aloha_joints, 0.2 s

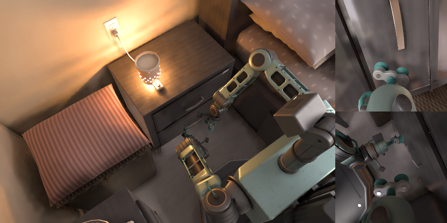R joints 98 6 40 101 29 5 105, 469 -49 257, 8 20 -98, 97 -26 2, 40. L joints 58 -10 17 58 -2 81 43, 561 59 131, 98 -4 -17, -13 45 -88, 40. Torso joints 383. Camera 42 390 1595, 42 -19 -88, -55 -83 -8
[1.010, -0.166, 0.290, 1.013, -0.028, 1.418, 0.743, 1.00, 1.708, 0.112, 0.692, 1.759, 0.501, 0.085, 1.830, 1.00, 0.383]

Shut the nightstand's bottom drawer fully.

[1.026, -0.163, 0.293, 1.098, -0.031, 1.492, 0.740, 1.00, 1.708, 0.112, 0.691, 1.759, 0.501, 0.085, 1.830, 1.00, 0.383]
